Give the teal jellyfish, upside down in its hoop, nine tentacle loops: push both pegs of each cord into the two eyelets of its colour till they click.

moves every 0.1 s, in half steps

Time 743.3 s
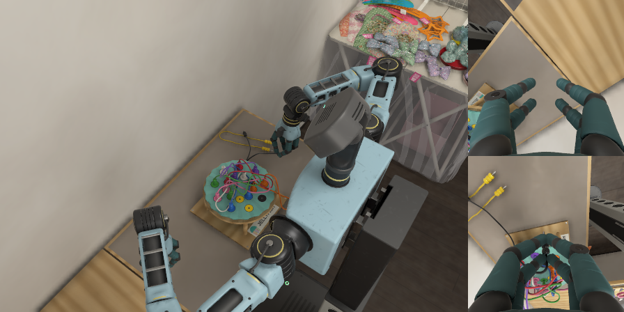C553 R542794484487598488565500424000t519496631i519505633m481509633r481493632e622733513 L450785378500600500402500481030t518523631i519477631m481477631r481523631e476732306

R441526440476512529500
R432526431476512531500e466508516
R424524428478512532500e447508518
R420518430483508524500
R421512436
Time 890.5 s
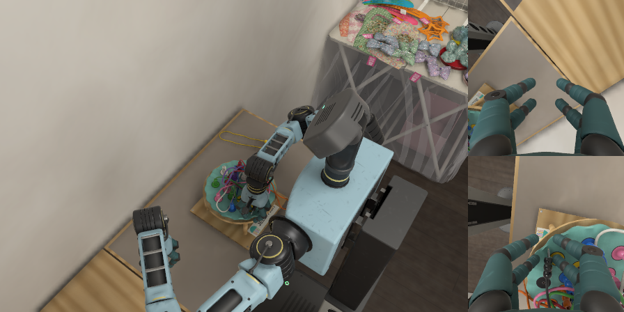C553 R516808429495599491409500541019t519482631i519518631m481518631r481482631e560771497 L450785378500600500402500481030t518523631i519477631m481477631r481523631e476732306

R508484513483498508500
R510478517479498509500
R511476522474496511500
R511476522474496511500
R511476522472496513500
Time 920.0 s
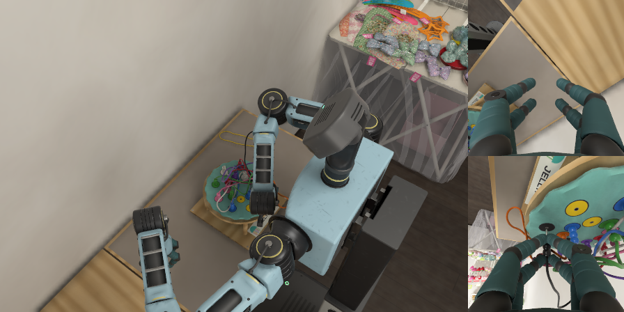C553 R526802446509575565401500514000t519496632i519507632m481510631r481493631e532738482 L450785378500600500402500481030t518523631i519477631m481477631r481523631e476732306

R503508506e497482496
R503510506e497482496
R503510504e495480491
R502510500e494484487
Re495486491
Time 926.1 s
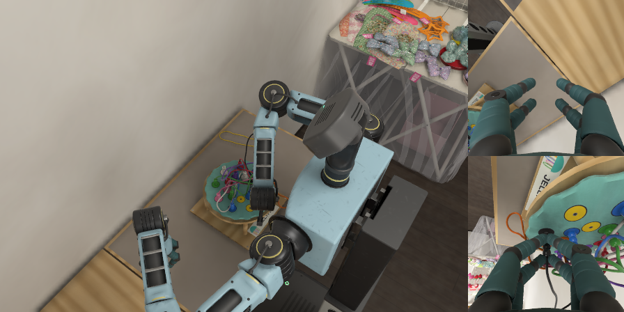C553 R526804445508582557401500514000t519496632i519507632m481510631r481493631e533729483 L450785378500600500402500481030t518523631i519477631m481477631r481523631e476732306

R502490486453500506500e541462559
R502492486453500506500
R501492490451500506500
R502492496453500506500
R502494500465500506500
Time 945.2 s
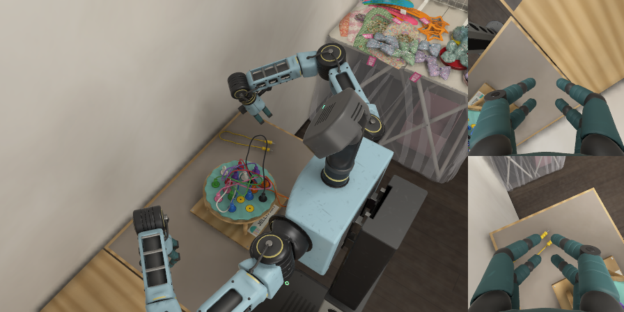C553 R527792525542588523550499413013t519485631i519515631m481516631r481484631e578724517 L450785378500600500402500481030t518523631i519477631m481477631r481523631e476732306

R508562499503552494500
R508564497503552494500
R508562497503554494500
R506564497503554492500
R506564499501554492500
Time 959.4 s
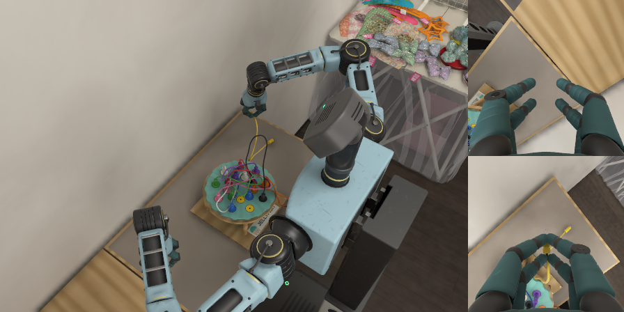C553 R516783522494597524596500528000t519497632i519507633m481510633r481494633e595720518 L450785378500600500402500481030t518523631i519477631m481477631r481523631e476732306

R487466492492448497500
R487466492492448497500
R485466490492448497500
R485466490492448497500e494486497
R485464488493446495500
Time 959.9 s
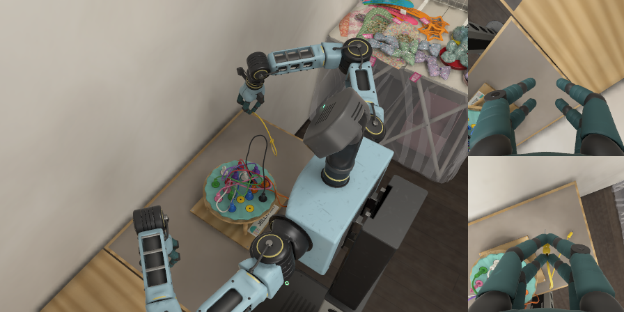C553 R513776520489598516581500559000t519497632i519507633m481510633r481494633e596719518 L450785378500600500402500481030t518523631i519477631m481477631r481523631e476732306

R487464488493448495500
R488464486493448493500
R488466486495448493500
R488468484495446493500
R488468482495448493500
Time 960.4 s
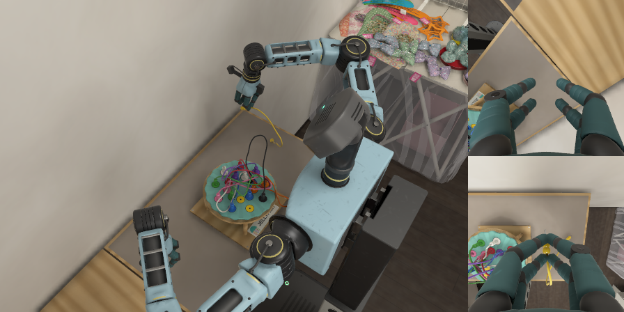C553 R510770518489599507555500584000t519497632i519507633m481510633r481494633e593717518 L450785378500600500402500481030t518523631i519477631m481477631r481523631e476732306

R489468478495448493500
R489468478497448492500
R489468474497448492500
R489470474497448492500
R490470470497448492500
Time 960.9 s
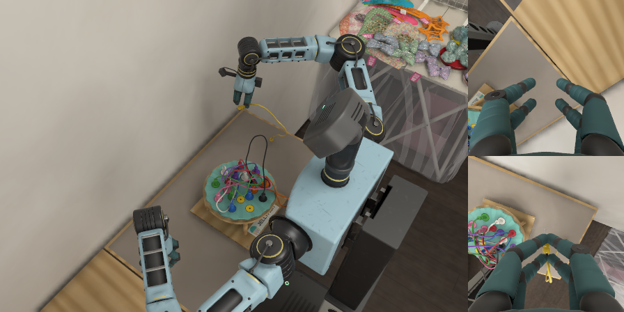C553 R508764514493600502526500596000t519497632i519507633m481509633r481494633e588715517 L450785378500600500402500481030t518523631i519477631m481477631r481523631e476732306

R490470469497448492500
R492472467499448492500e469482492
R492474463499448492500e469480490
R495474459501446492500
R495476459501450492500
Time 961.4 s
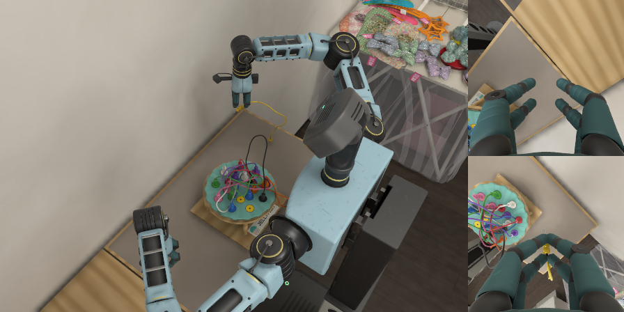C553 R506759506499600500488500599000t519497632i519507633m481509633r481494633e583712516 L450785378500600500402500481030t518523631i519477631m481477631r481523631e476732306

R498480468501462494500
hold
hold
hold
hold
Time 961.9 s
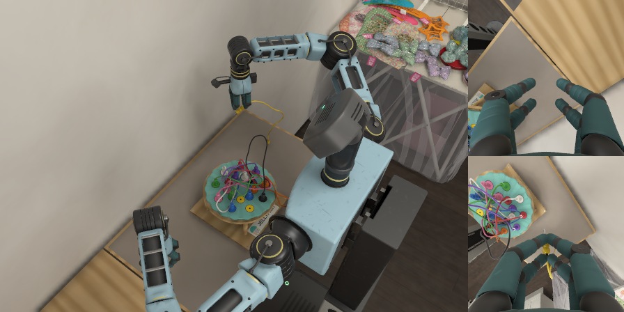C553 R505757503501600500475500597000t519497632i519507633m481509633r481494633e580711515 L450785378500600500402500481030t518523631i519477631m481477631r481523631e476732306

hold
hold
hold
hold
hold
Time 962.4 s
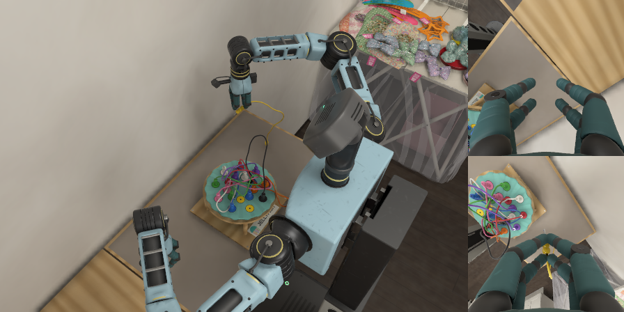C553 R505757503501600500475500597000t519497632i519507633m481509633r481494633e580711515 L450785378500600500402500481030t518523631i519477631m481477631r481523631e476732306

hold
hold
hold
hold
hold
hold
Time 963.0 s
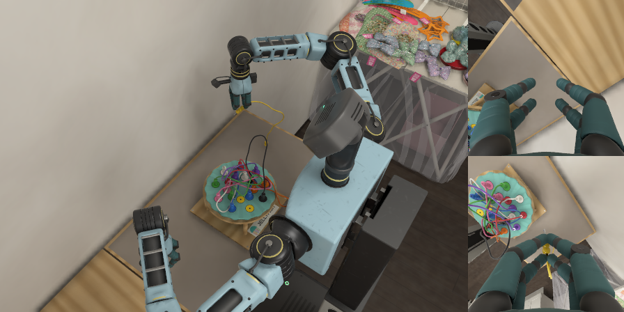C553 R505757503501600500475500597000t519497632i519507633m481509633r481494633e580711515 L450785378500600500402500481030t518523631i519477631m481477631r481523631e476732306

hold
hold
hold
hold
hold
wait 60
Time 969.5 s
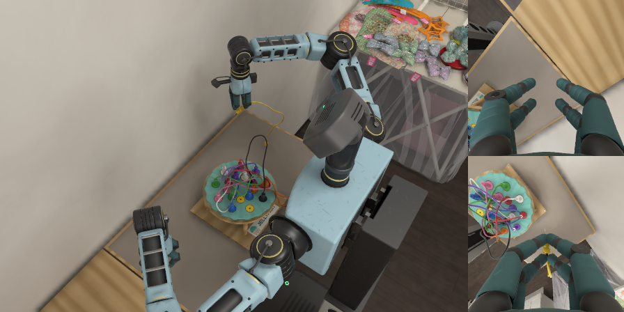C553 R505757503501600500475500597000t519497632i519507633m481509633r481494633e580711515 L450785378500600500402500481030t518523631i519477631m481477631r481523631e476732306

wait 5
R502500496500498500500
R499504476500488498500
R496508453502478496500
R494512433503464494500
R494514419503456492500
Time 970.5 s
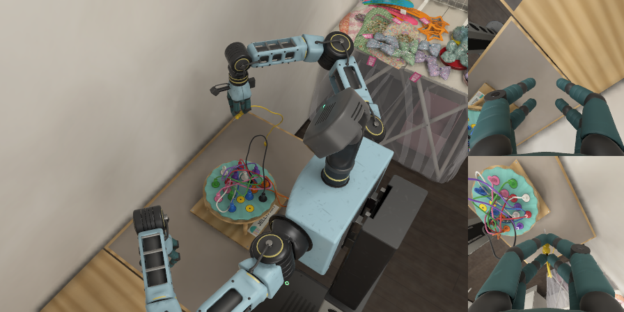C553 R504758497503600501463500593000t519497632i519507633m481509633r481494633e578710514 L450785378500600500402500481030t518523631i519477631m481477631r481523631e476732306

R495514413503450492500
R495514411505448491500
R497516411505446493500
R499516413505446493500
R501516411505446493500e449490474
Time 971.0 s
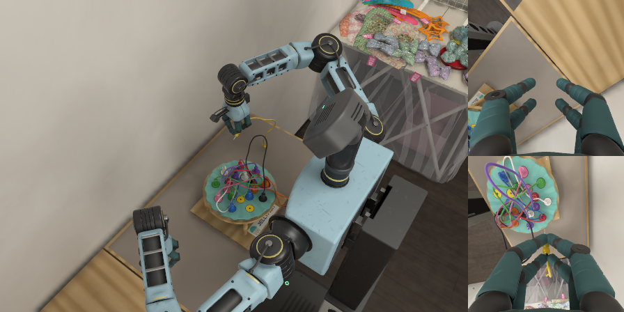C553 R503761481507600506436500577000t519497632i519507633m481509633r481495633e569709511 L450785378500600500402500481030t518523631i519477631m481477631r481523631e476732306

R503516412505446493500e449488472
R507518412507448493500
R509518412507448495500
R513518415507448495500
R516518415507446495500
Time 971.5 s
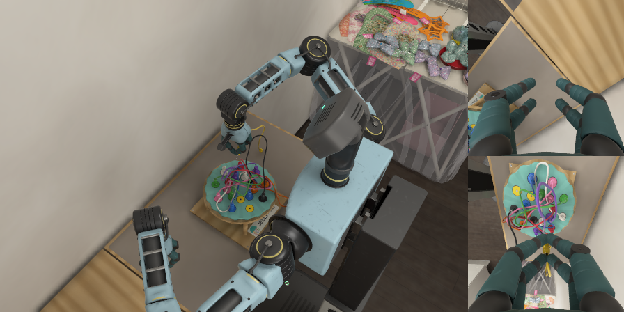C553 R504765463508599515412500547000t519497632i519507633m481509633r481495633e559707505 L450785378500600500402500481030t518523631i519477631m481477631r481523631e476732306

R518518418508446497500
R520520418508446497500
R520520418508446499500m500466477
R522524418508446499500
R522530422508448499500
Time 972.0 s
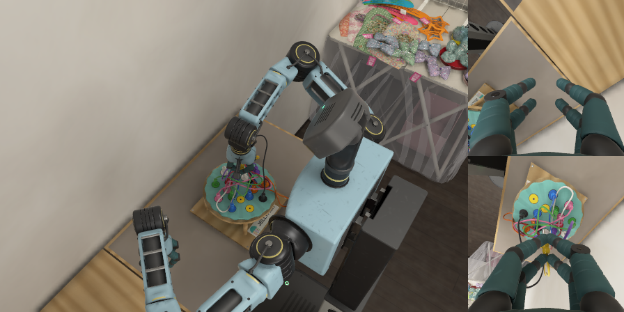C553 R507769447503597523401500512000t519497632i519507633m481509632r481495633e550707498 L450785378500600500402500481030t518523631i519477631m481477631r481523631e476732306

R523536426508448499500
R522546434508448499500e459504457
R523554442510446501500
R522566454510446501500
R523574463508448503500
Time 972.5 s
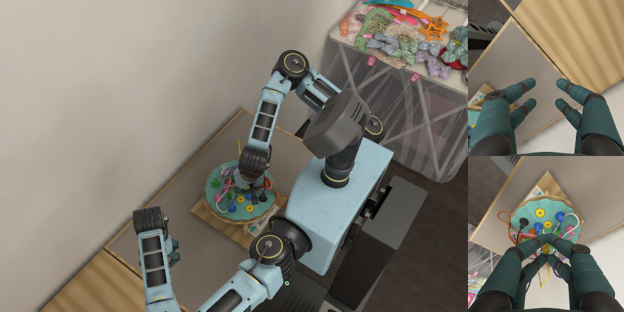C553 R510779435494595529403501477000t519497632i519507633m481509632r481495633e541708489 L450785378500600500402500481030t518523631i519477631m481477631r481523631e476732306

R522586472506456503500r500534476
R519592478504468502500
R514584484502480502500
R511568489
R507544493
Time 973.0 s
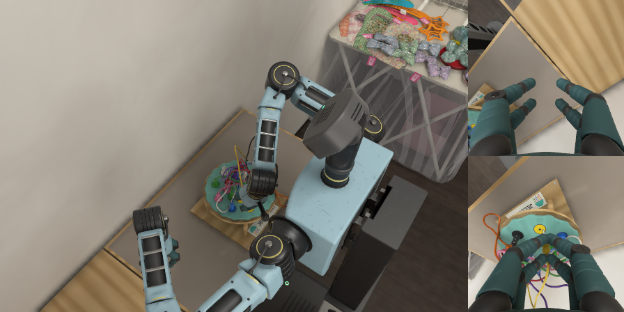C553 R513795431487595530408500460000t519497632i519507633m481509632r481495633e536714484 L450785378500600500402500481030t518523631i519477631m481477631r481523631e476732306

hold
hold
R504502500
hold
hold
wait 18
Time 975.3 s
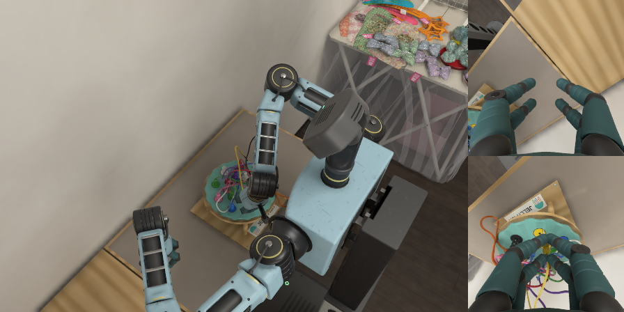C553 R513797431487595529409500460000t519497632i519507633m481509632r481495633e535716484 L450785378500600500402500481030t518523631i519477631m481477631r481523631e476732306

hold
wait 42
R497504506504500500500
R492508513506500503500
R488512519508500503500
R485512520509500505500
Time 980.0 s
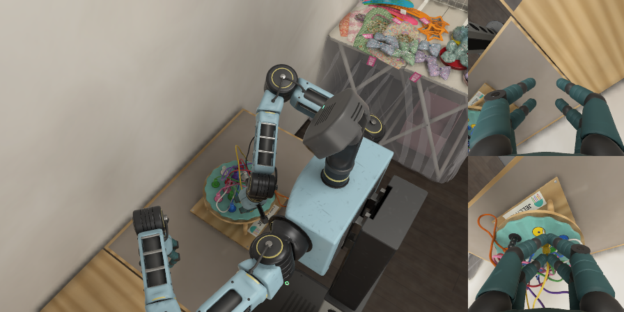C553 R512798433486594532409500460000t519497632i519507633m481509632r481495633e535716483 L450785378500600500402500481030t518523631i519477631m481477631r481523631e476732306

R485510524513500506500
R484506530517500508500
R486504535523500511500
R487504537525500511500
R487504537525500511500
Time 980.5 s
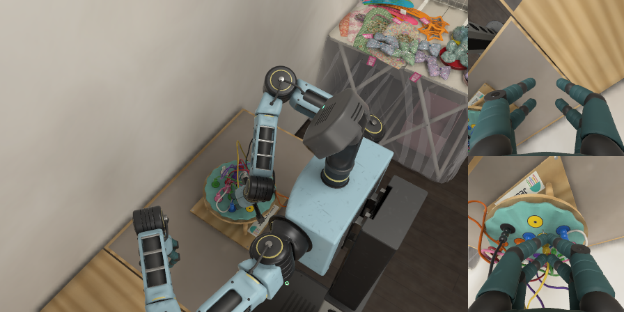C553 R508799438482589542408500460000t519497632i519507633m481509632r481495633e534715481 L450785378500600500402500481030t518523631i519477631m481477631r481523631e476732306

R487504537525500511500
R491502527
hold
hold
R501500504502500502500
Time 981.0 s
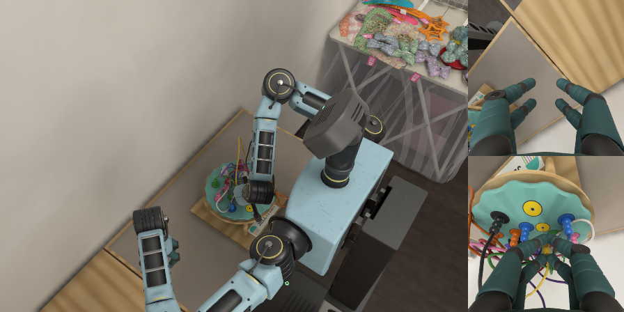C553 R506800443478583551408500460000t519497632i519507633m481509632r481495633e533714478 L450785378500600500402500481030t518523631i519477631m481477631r481523631e475732306

hold
hold
R504500500
hold
hold
hold
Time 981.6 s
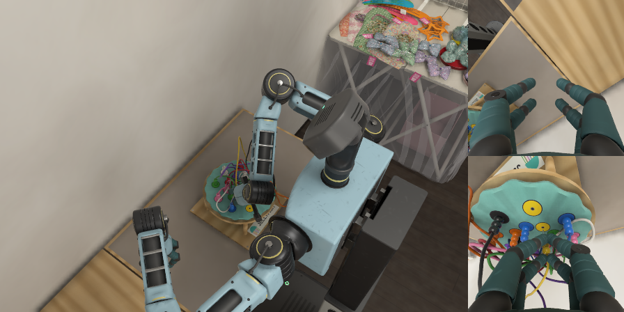C553 R506800443477582552409500460000t519497632i519507633m481509632r481495633e533714478 L450785378500600500402500481030t518523631i519477631m481477631r481523631e475732306

hold
hold
hold
hold
hold
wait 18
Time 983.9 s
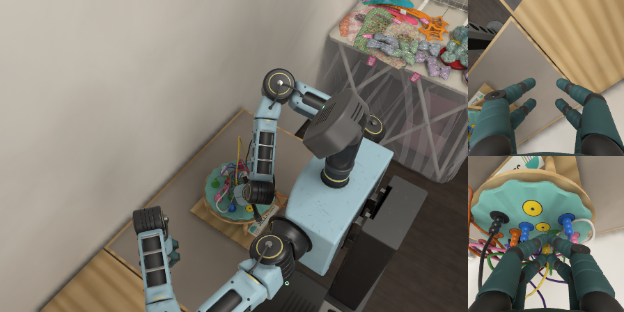C553 R506800443477582552408500460000t519497632i519507633m481509632r481495633e533714478 L450785378500600500402500481030t518523631i519477631m481477631r481523631e476732306

hold
hold
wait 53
R502504502
R501508504
R499512506
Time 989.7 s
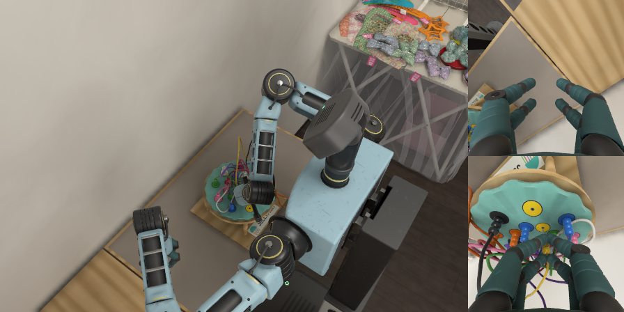C553 R506801443477582552408500460000t519497632i519507633m481509632r481495633e533714478 L450785378500600500402500481030t518523631i519477631m481477631r481523631e476732306

R499512506
R501512504
R506510501
hold
hold
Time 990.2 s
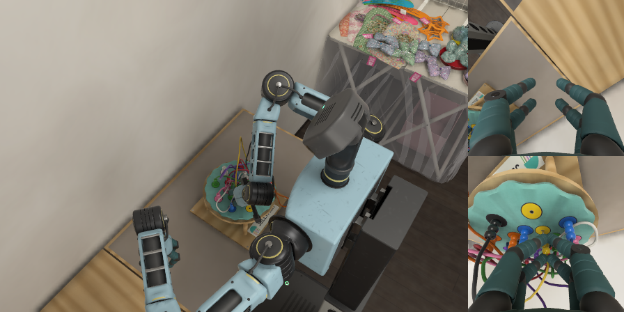C553 R506803444477582552408500460000t519497632i519507633m481509632r481495633e532715478 L450785378500600500402500481030t518523631i519477631m481477631r481523631e476732306

hold
hold
hold
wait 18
R506500497489500495500t500521487i500468478m500469480r500531479
R511498493477500489500t500518490i500473483m500474485r500526484
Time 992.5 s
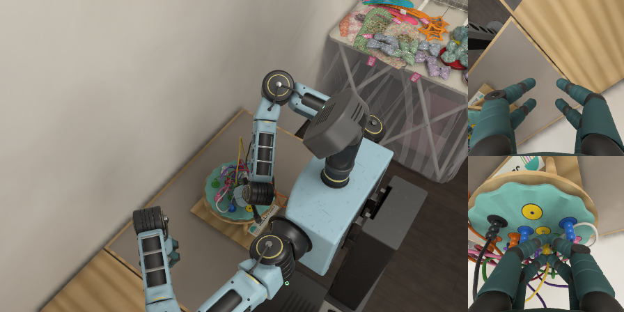C553 R506803444478584550408500460000t519497632i519507633m481509632r481495633e532715478 L450785378500600500402500481030t518523631i519477631m481477631r481523631e476732306

R515496492467500486500t500515492i500476487m500477488r500523487
R517496490464500483500t500513493i500479489m500480490r500520489
R517496490462500483500t500512494i500481490m500482491r500518490
R515498490462500483500t500511494i500482491m500484492r500517491
R511498493462500483500t500511495i500483492m500485493r500516492
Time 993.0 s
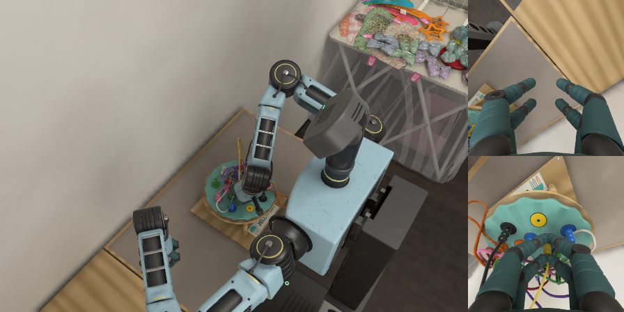C553 R509802441487595530408500460000t519497632i519507633m481509632r481495632e538716489 L450785378500600500402500481030t518523631i519477631m481477631r481523631e476732306

R506498497464500485500t500510496i500484493r500515493
R504498500473500489500m500486494r500514494
Ri500485493m500487494r500513494
Rt500510495
Ri500485493
